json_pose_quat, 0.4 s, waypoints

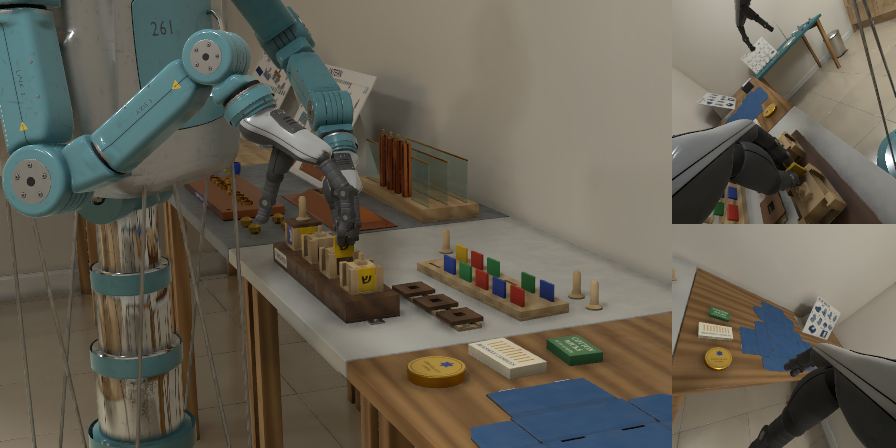R 427 -201 242, 0 0 -100, 100 0 0, 96, tips 15 -12 123, 21 106 124, 4 106 125. L 268 217 105, 2 -2 -100, -67 74 -3, 4, tips 16 -38 125, 22 -57 125, 4 -56 126. Base. Camera 1069 -1372 553, -44 87 -23, 89 45 -3
{"right": {"position": [0.427, -0.201, 0.242], "rotation": [0.000, -0.707, -0.707, 0.000], "gripper": 0.096, "thumb": [0.015, -0.012, 0.123], "index": [0.021, 0.106, 0.124], "middle": [0.004, 0.106, 0.125]}, "left": {"position": [0.268, 0.217, 0.105], "rotation": [0.006, -0.361, 0.932, -0.012], "gripper": 0.004, "thumb": [0.016, -0.038, 0.125], "index": [0.022, -0.057, 0.125], "middle": [0.004, -0.056, 0.126]}, "base": [0.000, 0.000, 0.000]}

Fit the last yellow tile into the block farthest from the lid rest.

{"left": {"position": [0.271, 0.217, 0.121], "rotation": [0.006, -0.369, 0.929, -0.011], "gripper": 0.017, "thumb": [0.016, -0.031, 0.125], "index": [0.022, -0.063, 0.125], "middle": [0.004, -0.062, 0.126]}}
